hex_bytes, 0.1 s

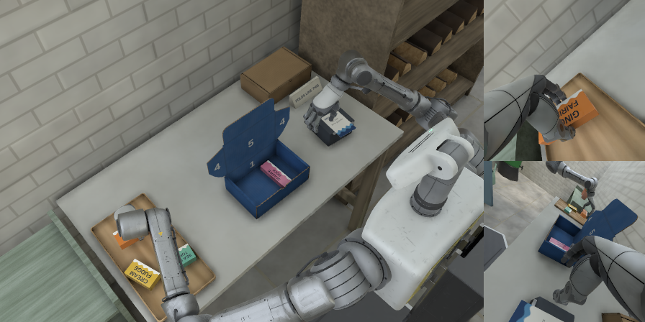R 231 1221 1048, 1 100 0, -84 0 -54, 60, tips 12 13 134, 24 89 135, 6 89 135, -12 90 131. L -396 1297 692, 0 100 0, 56 0 -83, 50, tips 13 -17 134, 25 -83 136, 7 -83 136, -11 -84 132. Base. Camera 2173, -4 81 59, 100 4 0

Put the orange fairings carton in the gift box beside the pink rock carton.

8008008008008008006D08008008008008008008008008008008008008BE83F7A07FF7FD8E6A89800800800800800800800800800800800800800800800
